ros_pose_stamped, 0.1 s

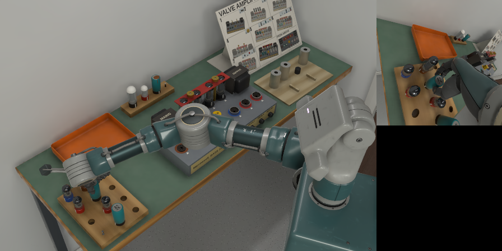R 695 -98 92, 0 0 -100, 28 -96 0, 27, tips 14 25 124, 25 68 126, 6 66 125, -10 40 60, -21 40 55. Base. Camera 151 604 1175, 23 -67 -70, -95 -32 0
pose: {position: {x: 0.6950, y: -0.0978, z: 0.0915}, orientation: {x: -0.990, y: -0.140, z: 0.002, w: 0.002}}
gripper: {position: 0.0266}
thumb: {thumb_x: 0.0142, thumb_y: 0.0254, thumb_z: 0.1244}
index: {index_x: 0.0247, index_y: 0.0675, index_z: 0.1259}
middle: {middle_x: 0.0061, middle_y: 0.0663, middle_z: 0.1249}
ring: {ring_x: -0.0100, ring_y: 0.0400, ring_z: 0.0605}
little: {little_x: -0.0213, little_y: 0.0399, little_z: 0.0547}
base: {forward: 0.0000, left: 0.0000, turn_left: 0.000}

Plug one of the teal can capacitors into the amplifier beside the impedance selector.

pose: {position: {x: 0.6887, y: -0.1064, z: 0.1177}, orientation: {x: -0.988, y: -0.157, z: 0.002, w: -0.002}}
gripper: {position: 0.0117}
thumb: {thumb_x: 0.0179, thumb_y: 0.0521, thumb_z: 0.1155}
index: {index_x: 0.0215, index_y: 0.0514, index_z: 0.1208}
middle: {middle_x: 0.0061, middle_y: 0.0553, middle_z: 0.1209}
ring: {ring_x: -0.0100, ring_y: 0.0410, ring_z: 0.0575}
little: {little_x: -0.0213, little_y: 0.0410, little_z: 0.0527}
base: {forward: 0.0000, left: -0.0002, turn_left: 0.000}
